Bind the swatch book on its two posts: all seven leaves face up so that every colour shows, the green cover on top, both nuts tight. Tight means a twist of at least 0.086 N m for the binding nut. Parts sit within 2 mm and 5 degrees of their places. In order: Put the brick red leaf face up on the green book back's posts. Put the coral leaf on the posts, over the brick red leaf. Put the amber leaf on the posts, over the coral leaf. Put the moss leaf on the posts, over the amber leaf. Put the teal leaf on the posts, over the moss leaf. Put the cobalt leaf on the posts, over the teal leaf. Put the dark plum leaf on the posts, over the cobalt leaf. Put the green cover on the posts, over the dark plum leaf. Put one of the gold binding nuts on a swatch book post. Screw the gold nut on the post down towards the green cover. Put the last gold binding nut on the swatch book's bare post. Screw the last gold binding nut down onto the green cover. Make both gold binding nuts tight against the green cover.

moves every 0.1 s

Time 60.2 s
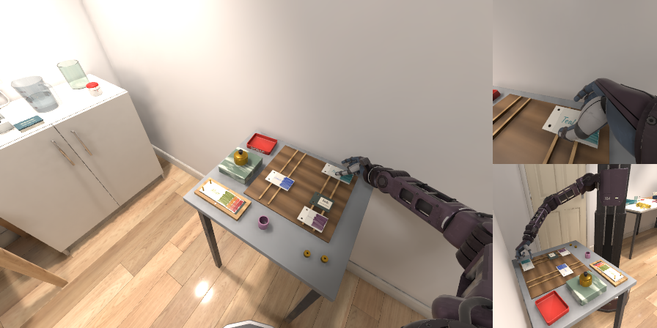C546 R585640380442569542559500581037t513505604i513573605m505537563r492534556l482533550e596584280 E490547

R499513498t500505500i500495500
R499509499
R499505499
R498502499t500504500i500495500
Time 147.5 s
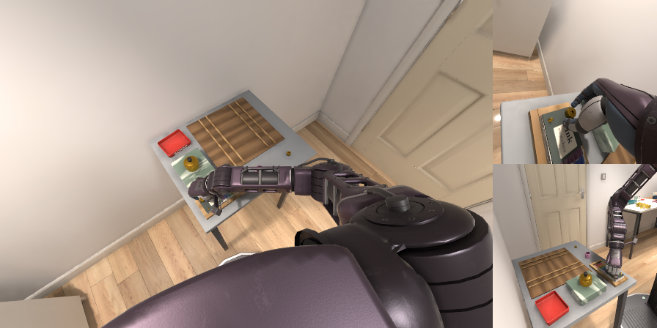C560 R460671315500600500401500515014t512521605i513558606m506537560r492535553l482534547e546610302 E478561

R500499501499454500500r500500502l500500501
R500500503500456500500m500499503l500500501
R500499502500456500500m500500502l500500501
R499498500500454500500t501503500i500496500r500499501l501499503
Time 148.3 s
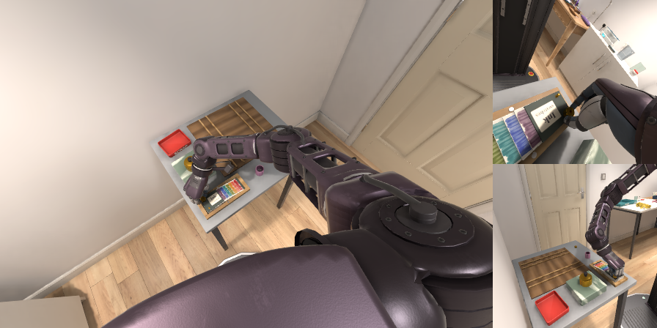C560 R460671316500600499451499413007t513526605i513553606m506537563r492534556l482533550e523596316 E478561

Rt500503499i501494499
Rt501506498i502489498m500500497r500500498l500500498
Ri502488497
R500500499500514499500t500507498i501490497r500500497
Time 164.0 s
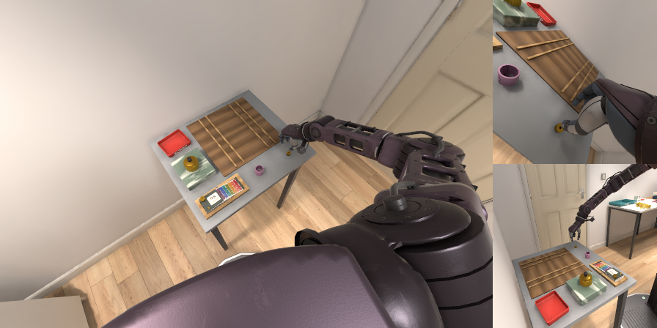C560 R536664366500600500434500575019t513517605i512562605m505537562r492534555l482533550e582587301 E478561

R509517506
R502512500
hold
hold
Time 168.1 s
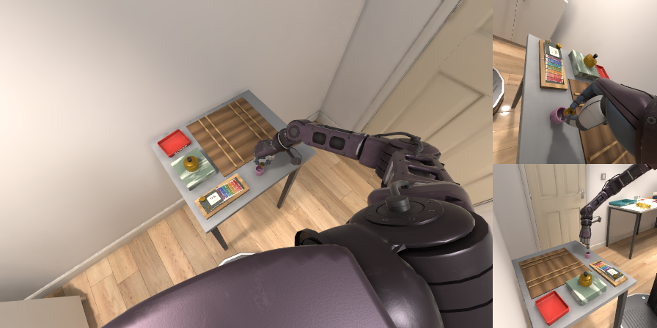C560 R510663344500600500400500501005t513528604i514552605m506538552r491535548l482534543e577590303 E478561

R455502466500472500500e476510511
R455501466500472500500
R455501466499472500500
R456501466499472500500
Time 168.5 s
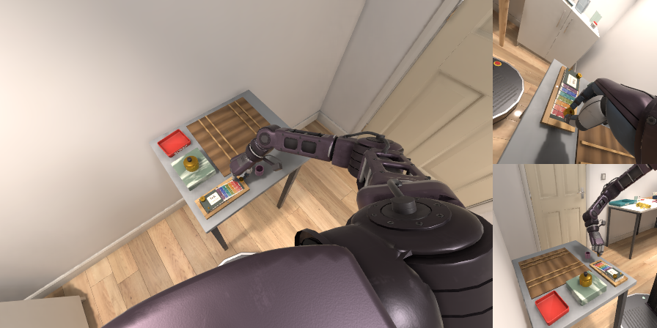C560 R491664329500600500408500460005t514528604i514552605m506538552r492535547l482535543e565595308 E478561

R455501466500472500500
R456501467500473500500
R457501467500473500500
R462501471500475500500
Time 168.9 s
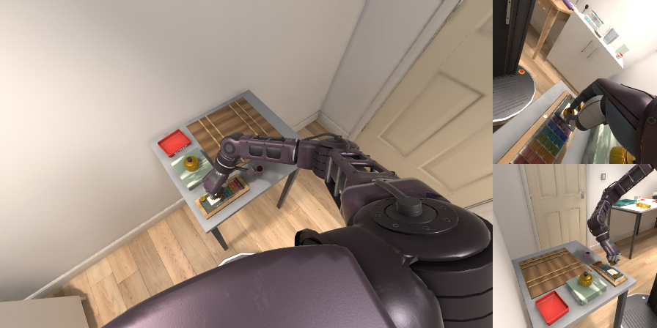C560 R473665316500600500432500427005t514528604i514552605m506538552r492535547l482535543e547600312 E478561

R468501475500479500500
R477500482500486500500
R485500488500492500500
R493500494
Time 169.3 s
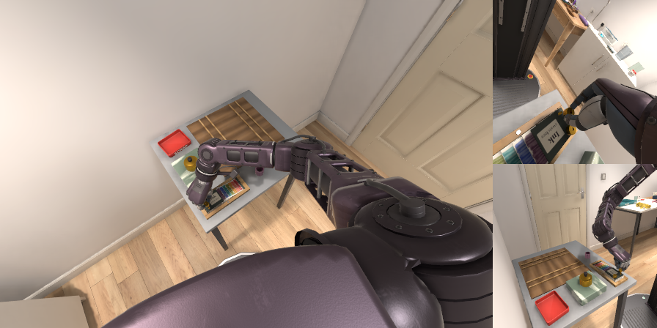C560 R464665310500600500446500416005t514528604i514552605m506538552r492535547l482535543e534602312 E478561

hold
hold
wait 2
R500500498
hold
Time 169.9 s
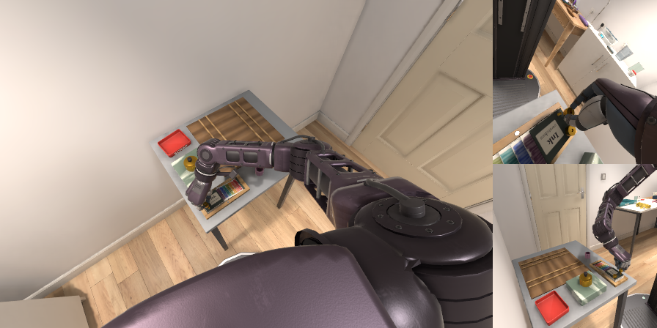C560 R464665309500600500447500415005t514528604i514552605m506538552r492535547l482535543e534602312 E478561

hold
hold
R500501499
R501503498
R502504497
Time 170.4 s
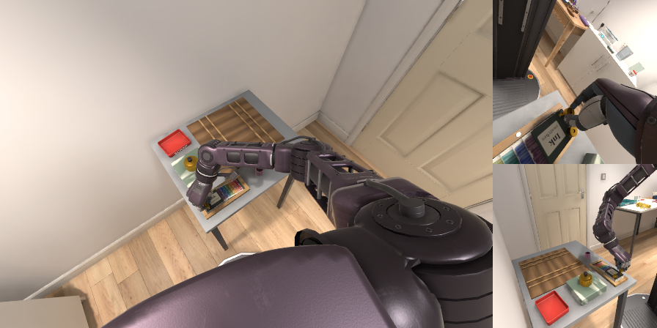C560 R464666309500600500447500415005t514528604i514552605m506538552r492535547l482535543e534602312 E478561

R503504497
R502504498
R500504499
R499503499e498498502
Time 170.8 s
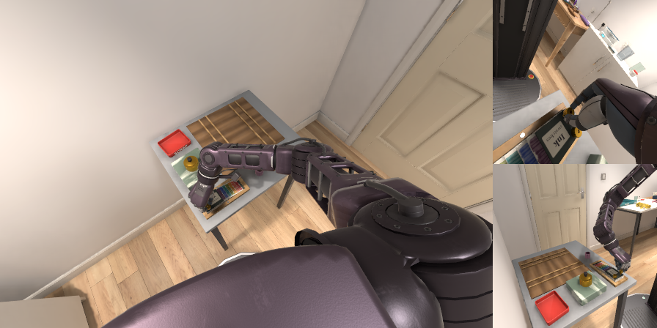C560 R465668308500600500447500415005t514528604i514552605m506538552r492535547l482535543e535603311 E478561

R499503499
R499503500
R499503499
R499503499
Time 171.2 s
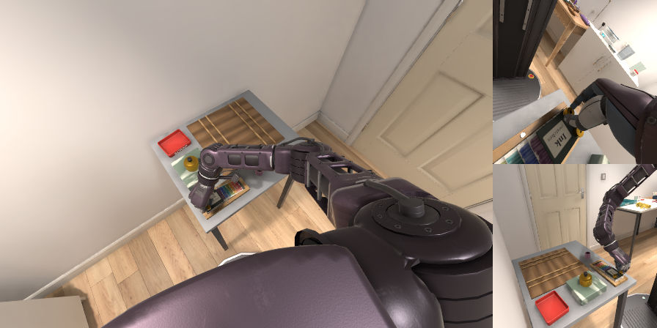C560 R465669308500600500447500415005t514528604i514552605m506538552r492535547l482535543e534603311 E478561

R500503499
R500502499
hold
hold
R499500499500506500500
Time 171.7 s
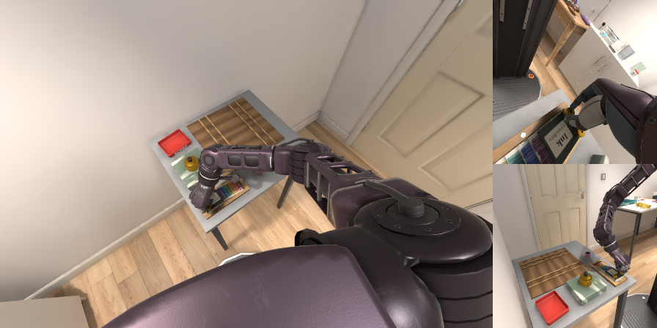C560 R465670308500600500446500416005t514528604i514552605m506538552r492535547l482535543e534603311 E478561

R500500499500513500500t500508497i501491497r500501499
R500501499500515500500t500508498i501492498
R499501499500515500500t500507498r500501500
R499500499500515500500t501507498i500493498m500499501
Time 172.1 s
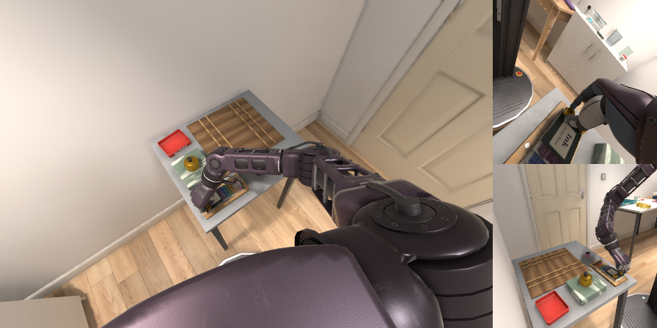C560 R465670308500600500431500428005t512527604i514552605m506538552r492536547l482535543e539604310 E478561

R500501499500517500500r500500501
R500501499500528500500t502507498l500500501
R499501499501539500500m500500501
R499501499501545500500
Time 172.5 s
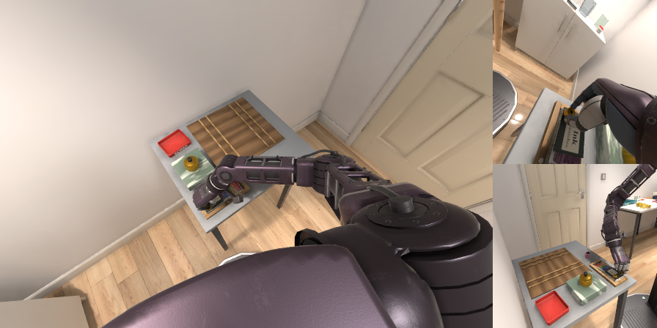C560 R465670308500600500405501469005t513527604i513552605m506537554r492536548l481535544e547607305 E478561

R499501499500546500500r500500501
R499501499500546500500m500500501
R499501499501547500500e504530446
R499501499501546500500
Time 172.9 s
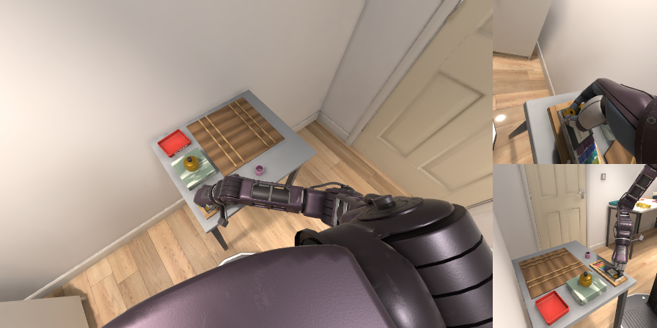C560 R465670308500600499407500536005t513527604i513552605m506537554r492536549l481535544e552616289 E478561

R500501499501547500500
R500501499501547500500
R500501499501544499500t501505499i500495499
R500501499500528499500t500502500i500498500
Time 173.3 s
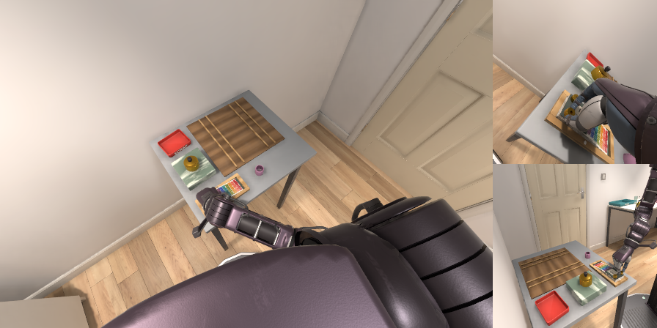C560 R465670308499600500446500584005t512527604i513553605m506537554r492536549l481535544e543625265 E478561

R500501500500512499500t500499500i500501500
Rt500496500i500503500
R500501500500498499500t500496500i500504500
R499501499500481500500
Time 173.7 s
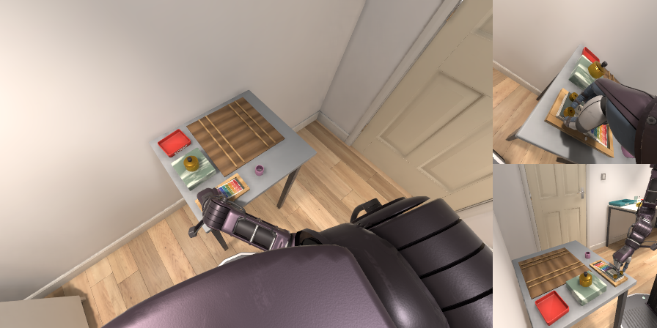C560 R466670308500600500450500586010t512524604i513555605m506537555r492536549l481535544e540626262 E478561

R498500500500462500500t500498500m500500502r500500502l500500501
R499500501500454500500t500498500m500499504r500499504l500500502
R500500501500453500500m500500505r500500503l501498504
R500500500499454500500m500500502r500500503l500499503
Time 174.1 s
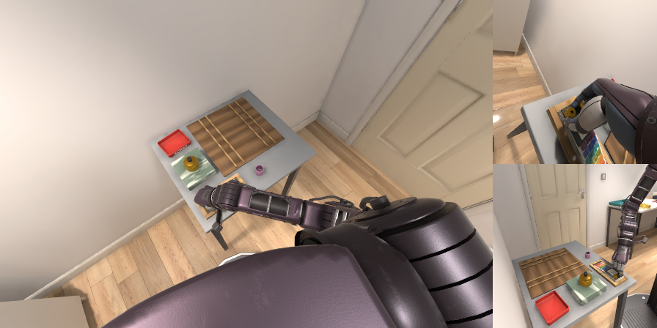C560 R465670308500600501409500542012t512522604i513557606m506537558r492535552l482534546e550620281 E478561

R499499500499453500500m500500502r500500502
R499499501499454500500m500500502l500500501
R500499501499454501500r500500501l500500501
R500499501499453501500r500499502l501499502
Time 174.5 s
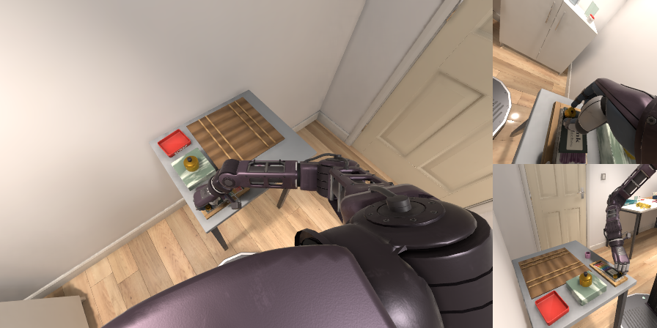C560 R465670308500600500403500475013t512521604i513557606m506537560r492535554l482533548e549607303 E478561

R499499500499454500500t500505500i500494500m499500502
R499499500499453500500
R499499499499456500500i500494500
R499498499500472500500t500505500i500498499
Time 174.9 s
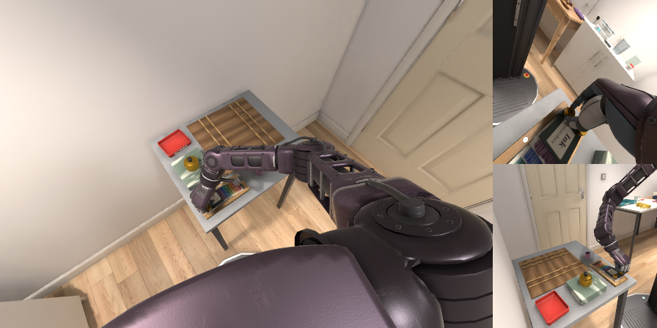C560 R465670308500600500440500420007t512525605i513553606m505537562r492534555l482533550e536602312 E478561

Rt501502500i501496499
Rt501505498i501493498m500500499r500500499l500500499
R499500499500500500500m500500497r500500497l500500498
Rt500506498i501493498
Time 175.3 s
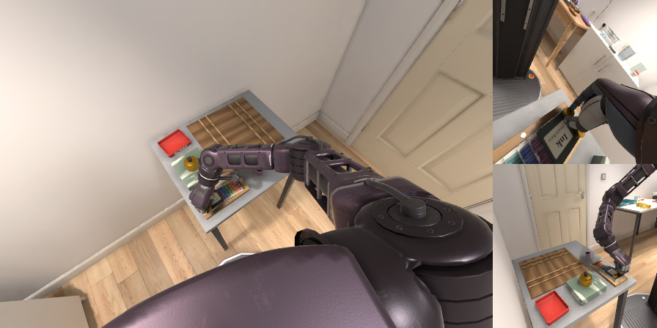C560 R465670308500600500447500415006t513525604i513552606m505537561r492534554l482533549e533602312 E478561

Rm500500497l501500498
R500499499500501500500m500500497r500500498
R500499499500507500500t501507499l500501498
R500500499500512500500r500501498
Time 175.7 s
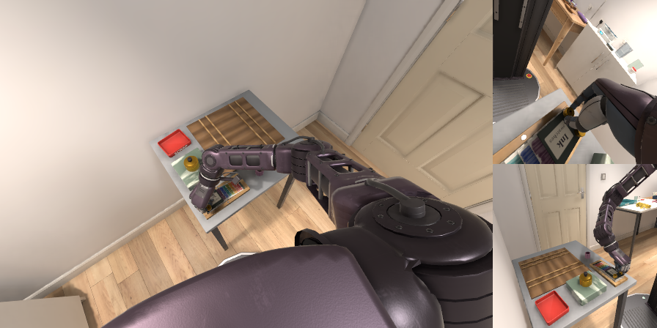C560 R465670308500600500442500419006t512525604i513551605m505537558r492534551l482533546e535602312 E478561

R500500499500515500500m500500499
R500500499500516500500
R500500499500515500500
R500500499500517500500t502505499
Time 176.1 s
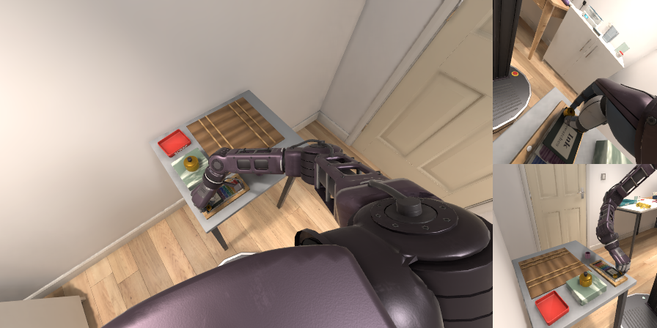C560 R465670308500600499425499434006t511526605i513551605m505537557r492535550l482534546e540603310 E478561

R500500499501528500500
R500500499501539499500i500495499
R500500499500545500500
R499500499500545500500
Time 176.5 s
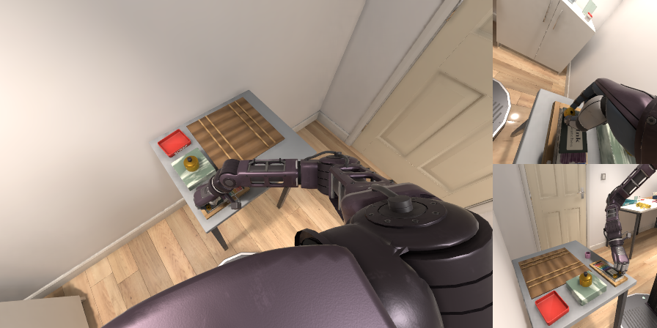C560 R465670308500600500401500486006t512526605i513552606m505537557r492535550l482534546e549606305 E478561

R499500498500546500500
R499500499501546500500t502506498i501493498
R499500499501547500500t502507498
R499500499501547500500t502508498i501493498m500500499r500500499l500501499
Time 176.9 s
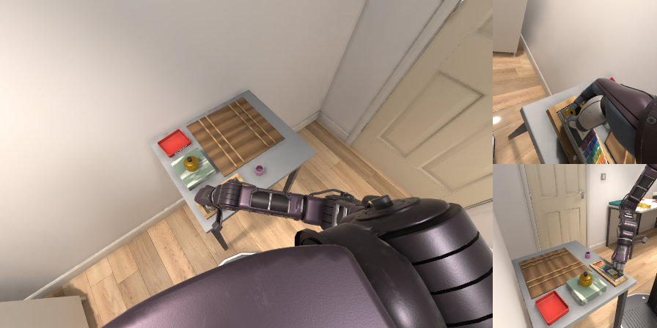C560 R465670308499600499414500552005t512526604i513551606m505537557r492535550l482534546e551618285 E478561

R499500499501547500500
R500500499501544499500t502506499i501494499
R500500499500528499500t500502500i500498500l500499500
R500501499500511499500t500499500i500501500m500500501r500500501l500499501
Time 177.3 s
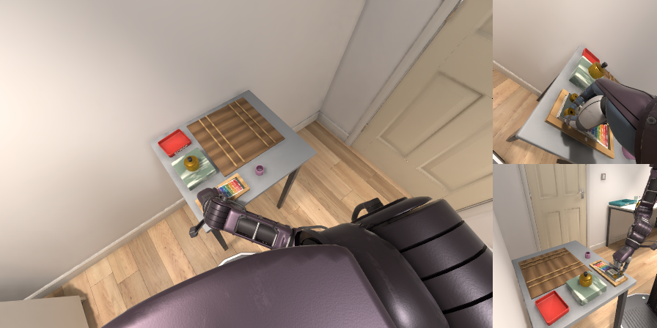C560 R466670309499600500450500587006t512526605i513552606m505537556r492535550l482534545e542625266 E478561

Rt500496500i500503499
R500500500500497499500t500494499i500505499
R499500499500481500500i499506499m500500502r500500502l500500501
R498500500500463500500t500498500l500500502
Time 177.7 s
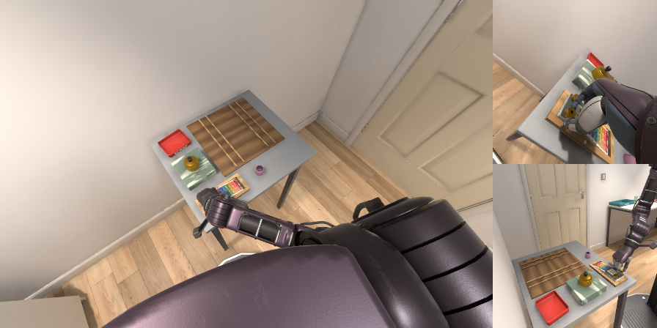C560 R465670308500600500435500576014t512521604i513557605m505537558r492535551l482533546e544625268 E478561

R499500501500454500500i500501500m500501503r500500503l500500502
R500500501500453500500m500500502l500500502
R499500500499453500500m500500502r500499503l501499503
R499500500499454500500
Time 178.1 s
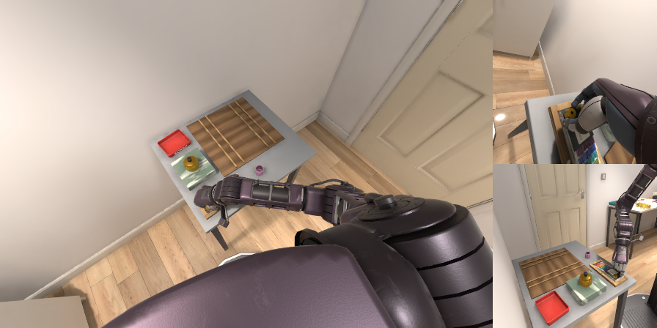C560 R465670308500600500401500517014t512521605i513558605m505537560r492534554l482533549e552615290 E478561

R500500500499454500500m500500502
R501499501499454500500
R500499501499454500500
R499499501499454500500t501505500i500496500m500500501
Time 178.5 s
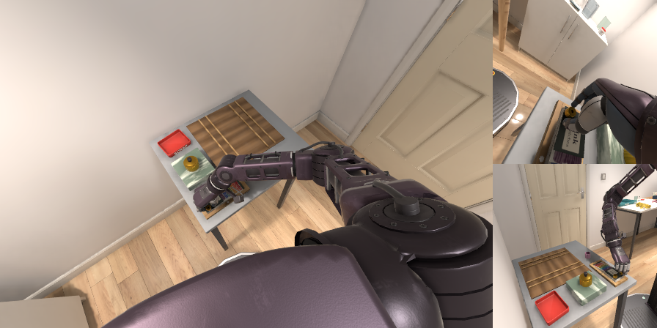C560 R466671308501600500413501451013t512521605i513558605m505537562r492534555l482532550e546603309 E478561

R498499500499454500500
R498498499499456501500i500496500
R499498499499472501500t500505500i500495500
R499499499500490500500t499500500i500497500
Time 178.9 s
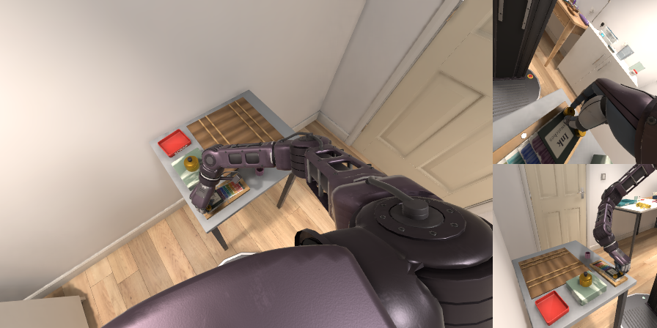C560 R466670308499600499447499415007t513526605i513554606m505537562r492534555l482532550e534600313 E478561

Rt500504499i500496499l500500499
Rt501505498i501495498m500500497r500500498l500500498
R499500499500504500500t501508498i501493498
R499500499500519500500r500500497l501500498
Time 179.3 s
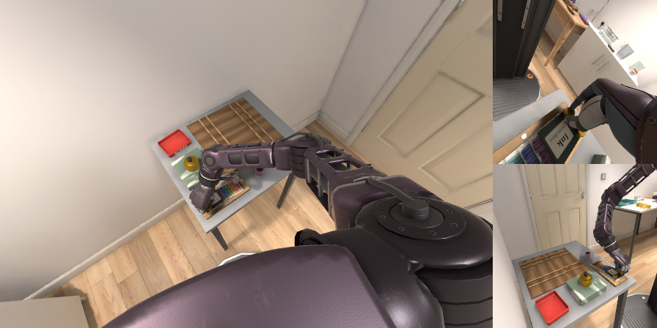C560 R465670308500600500442500418006t513526604i513553605m505537560r492534554l482532548e534600313 E478561

R500500499500536499500m500500497l501500498
R501500499500544500500t501506499i501495499r500500498
R501500499501546500500t502507499m500500497r500500498
R500500498501547500500t502507498i501493498l500501499
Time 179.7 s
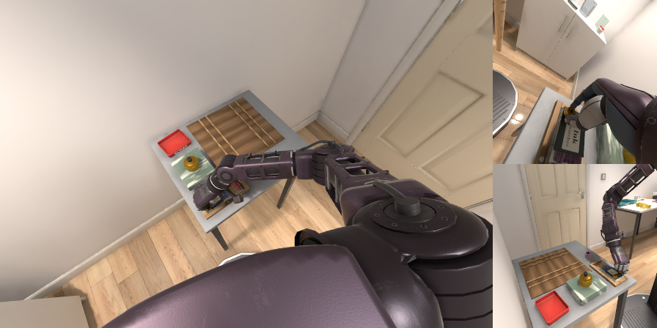C560 R466670308501600500405501469005t512527605i513553606m505537557r492534551l483532547e546603310 E478561

R499500498500546500500m500500498r499501498e522524466
R499500498500546501500l500501499
R499500499501547500500t503507498l500501499
R499500499501547500500
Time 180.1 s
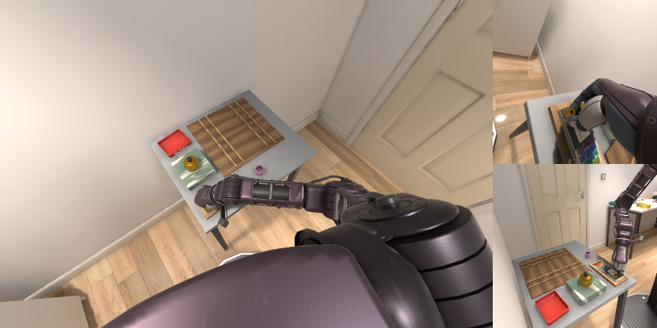C560 R465670308500600499407500536005t512527604i513552605m505537555r491535550l482534545e552614292 E478561

R499500500501546500500
R500500500501547499500
R500500499501544499500t502506499i500495499r500501499l500500499
R500500499501528499500t500502500i500498500r500500499l500500499
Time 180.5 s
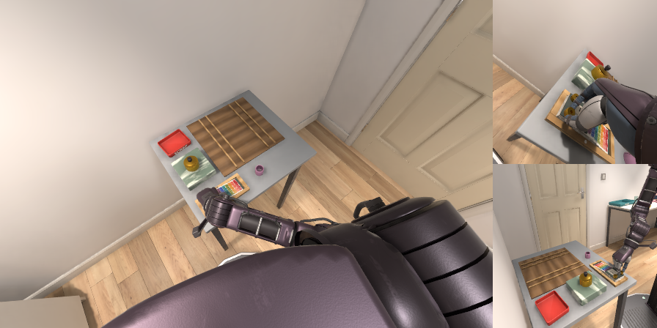C560 R465670308499600499442500582005t513527604i513552605m505537555r491535550l482534545e544624270 E478561

R500500499501511499500t500499500i500501500r500499500l500500501
Rt499497500i500503500r500500501l500500501
R500501500500498500500t500495500i500504500
R499500500500481500500t500496500i500503500
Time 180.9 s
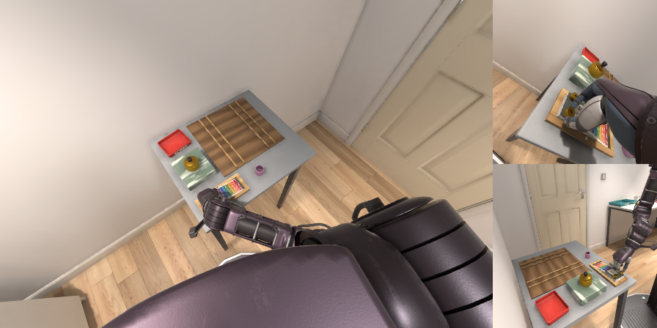C560 R466670308499600500447500585010t512523605i513556606m505537555r491535550l482534546e542625267 E478561

R498500500500462500500m500500502r500500501l501500501e525486544
R499500500500454500500m500501503r500500502l501499502
R500500501500453500500m500500505r500500503l501499503
R500500500499453500500m500500502l500499502
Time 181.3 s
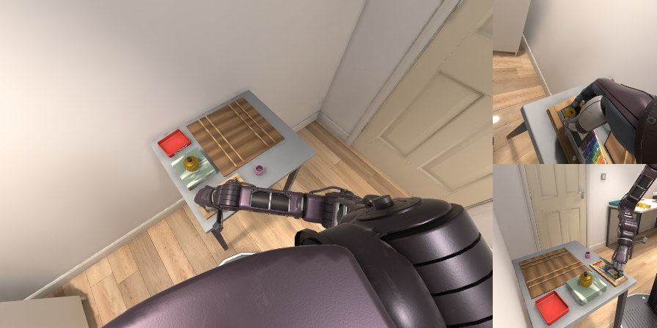C560 R465670308500600501409500542013t512522605i513557606m505538558r492535552l482533547e552617286 E478561

R500500499499454500500m500500502l500499502
R500500500499454500500m500500502r500500502
R500499501499454500500
R500499502499453500500l500500501
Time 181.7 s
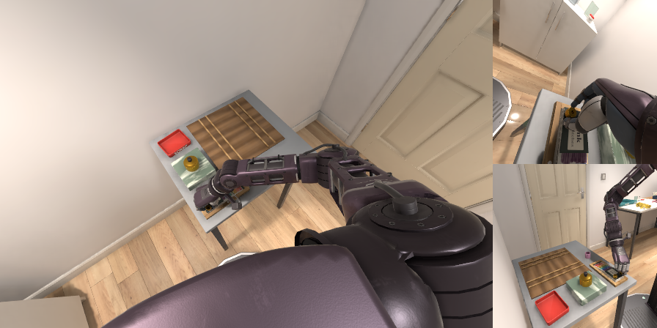C560 R466671308500600500406500467013t512522605i513557606m505537561r492535555l482532549e549603308 E478561

R499499501500453500500t501506500i500494500m500499502r500499501
R498498500500453500500
R498498499499457500500t500505500i500494500m500500501
R499499499499473500500t500505500i500499500
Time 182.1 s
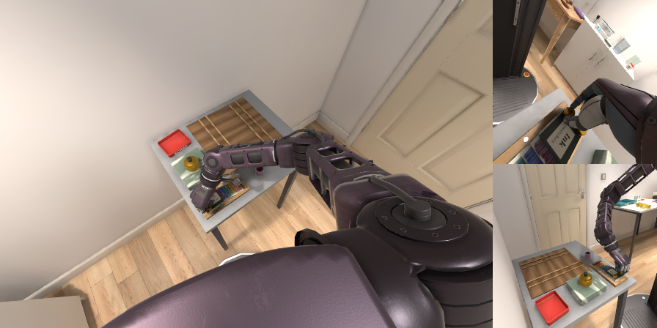C560 R465670308500600500444500417007t513525605i513553606m505536563r492534555l482532550e535599315 E478561

R499499499500490500500t500504498i501494498m500500499
R500499499500498500500t500508497i501491497m500500497r500500498l501501498
hold
Rt501508498i501491498m500500497r500500497
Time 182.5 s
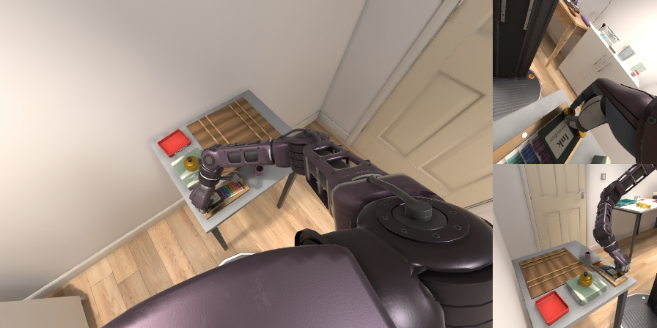C560 R466670308500600499447500415005t512526604i513552606m506537560r492534554l482533548e533598315 E478561

R499500499500503500500m500500497l500500498
R499500499501519500500r500500498l500500498
R500500499501536500500m500500497r500500498
R501500499500545500500
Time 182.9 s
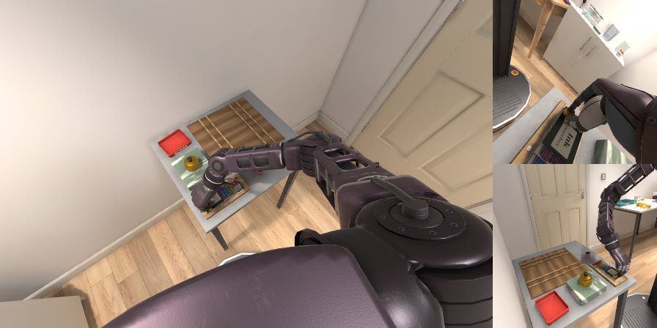C560 R465670308500600500421500439005t512526604i513552606m506537557r492534551l482533546e540599314 E478561

R501500499500546500500m500500498r500501498l500501498
R500500498500546500500
R500500497500546500500
R499500498500546500500e518533454
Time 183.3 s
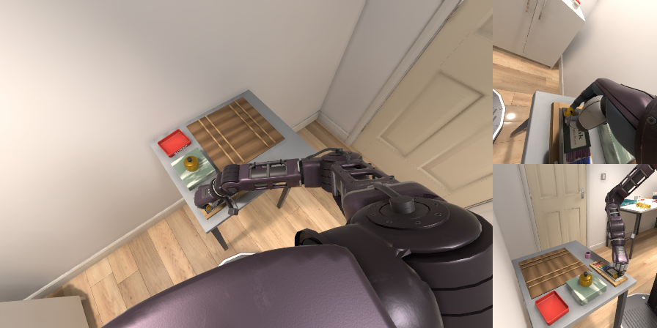C560 R465670308500600499400500493005t511526604i513552606m506537556r492534550l482534545e551605306 E478561

R499500498501547500500
R500500499501547500500
R500500499501548500500
R500500499501547500500
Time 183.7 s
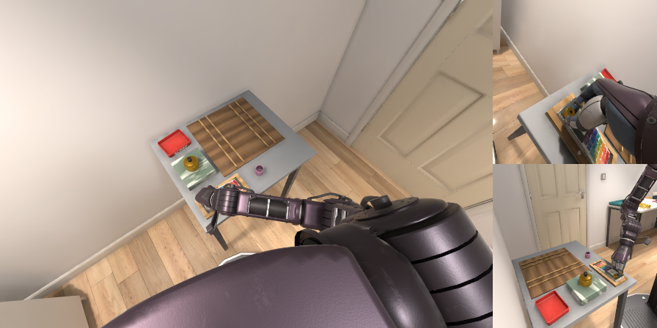C560 R465670308499600499424500565005t511526604i513552606m506537556r492534550l482534545e551619283 E478561

R500500499501544499500t503506498i501494498r500501499
R500500499501528499500t501502500i500498500r500500499e481510472
R500500499501512499500t500499500i500501500r500499500
Rt500497500i500503500r500499501
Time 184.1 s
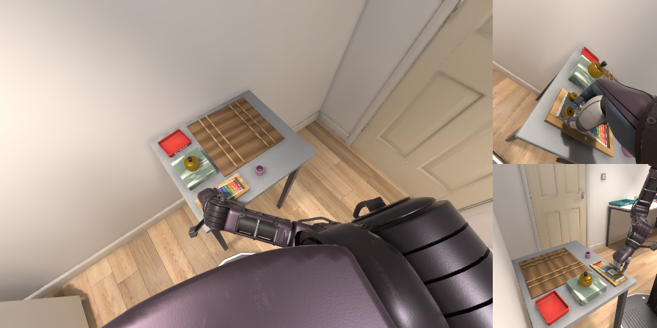C560 R466670308500600500451500587007t511525605i513553606m506537556r492534549l482534544e544624270 E478561

R499501499500498500500t500495500i500505500
R499501499500481500500t500494500i499507499m500499502r500500502l500500501
R499500499500462499500t501497500i500504499m500498503l500500503
R500499501500454500500i500501499m500498504
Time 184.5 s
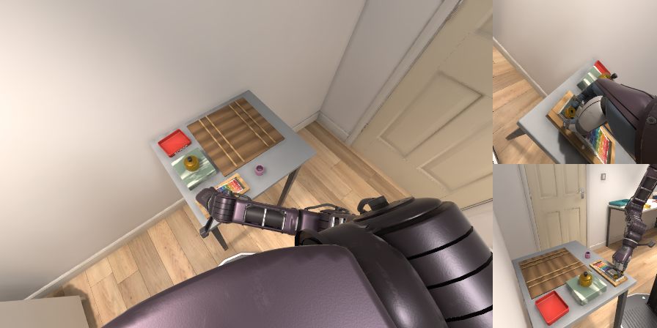C560 R466671308500600500429500570014t512520605i513558605m506536557r492534551l482534545e548622278 E478561

R500500501499453500500t501501500m500501505r500500502
R499500500499454500500l500500501
R499500500499454500500r500500502l500500501
R500499500499453500500r500500502l500500501
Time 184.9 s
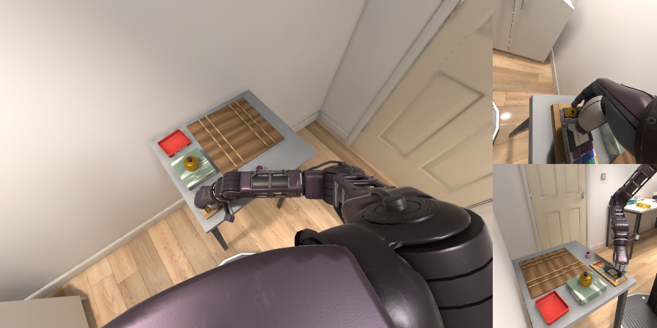C560 R465671308500600500400500500014t512521605i513558605m506537562r492534553l482534548e552609300 E478561

R500499501499454500500
R500499502500454500500r500500502l501499502
R499499502500454500500t500505500i500496500
R498498500499454500500
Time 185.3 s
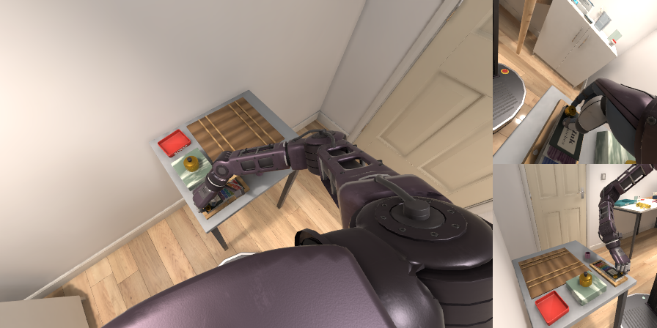C560 R466671308500600501422501437011t512523605i513557605m506537562r492534555l482533550e542598314 E478561

R498498498499457500500t500505500i500496500
R499499499499472501500t500505500i500501500
Rt500505500
Rt500505500
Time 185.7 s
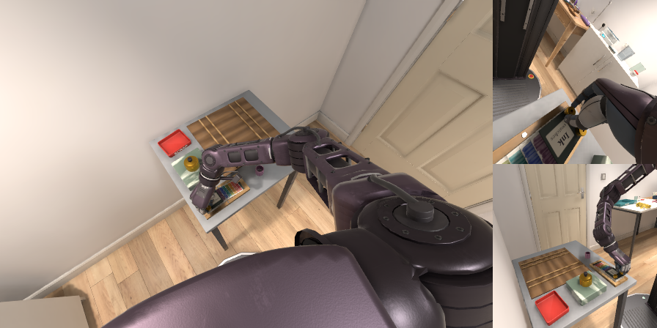C560 R466671308499600499447499415006t513528605i513556605m506537562r492534555l482533550e533597316 E478561

Rt500502499i500498499
Rt501505498i501493499m500500499r500500499l500500499
Rt501506498i501492499m500500497r500500497l500500498
R499499498500501499500t501506498i501494499
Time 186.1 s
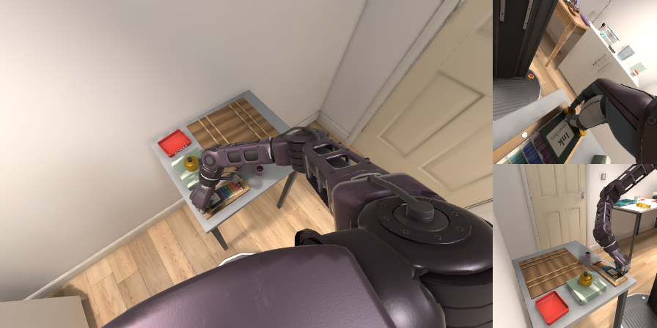C560 R466671308500600500447499415004t512529604i513554605m506537560r492534554l482533549e533597316 E478561

R499500499500515499500t501507498m500500497l500500498
R500500499501533500500m500500497r500500498l500500498
R501500499501543500500t501507498r500500498
R500500499500546500500i500495499m500500497r500500498l500500498
